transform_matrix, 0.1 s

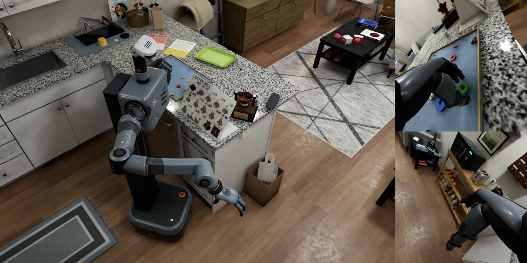R 627 -446 314, 0 0 -100, 100 7 0, 96, tips 16 -13 122, 29 106 123, 6 107 124, -18 107 121. L -195 658 31, 0 0 -100, -100 2 0, 44, tips 17 -17 123, 26 -77 124, 6 -77 125, -13 -40 67. Base. Camera 739 -1152 1494, -23 66 -71, 95 30 -2
right matrix: -0.067 0.998 -0.002 0.627 0.998 0.067 0.001 -0.446 0.001 -0.002 -1.000 0.314; gripper: 0.096; thumb: 0.016 -0.013 0.122; index: 0.029 0.106 0.123; middle: 0.006 0.107 0.124; ring: -0.018 0.107 0.121
left matrix: -0.018 -1.000 0.000 -0.195 -1.000 0.018 0.002 0.658 -0.002 0.000 -1.000 0.031; gripper: 0.044; thumb: 0.017 -0.017 0.123; index: 0.026 -0.077 0.124; middle: 0.006 -0.077 0.125; ring: -0.013 -0.040 0.067
base: 0.000 0.000 0.000

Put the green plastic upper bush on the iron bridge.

right matrix: -0.066 0.998 -0.001 0.627 0.998 0.066 0.002 -0.446 0.003 -0.001 -1.000 0.314; thumb: 0.017 -0.012 0.122; index: 0.029 0.107 0.123
left matrix: -0.018 -1.000 -0.002 -0.195 -1.000 0.018 0.004 0.657 -0.004 0.002 -1.000 0.029
